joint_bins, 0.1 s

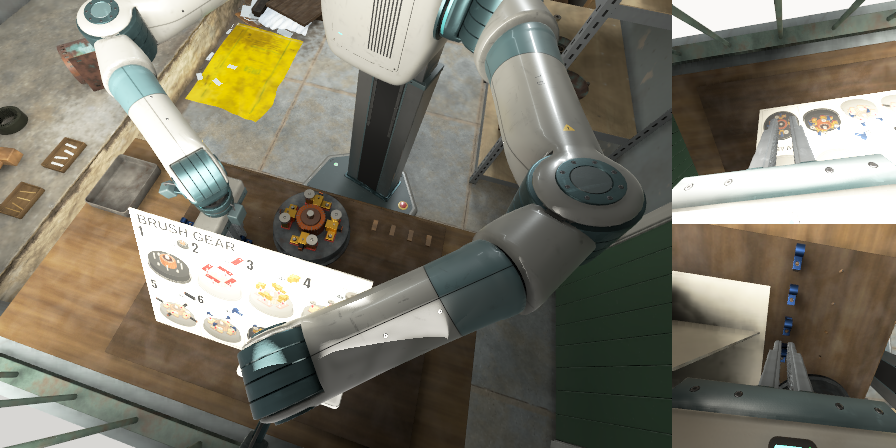R joints 84 16 -96 90 -96 82 -34, 613 -11 47, 0 0 -100, -95 -32 0, 11. L joints 99 33 -105 67 -79 84 -129, 750 300 165, 0 0 -100, 32 -95 0, 20. Torso joints 728. Base. Camera 729 333 746, -37 -23 -90, -58 81 3

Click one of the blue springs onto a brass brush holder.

129 128 128 129 129 129 128 0 128 128 128 128 128 128 128 40 128 128 128 128
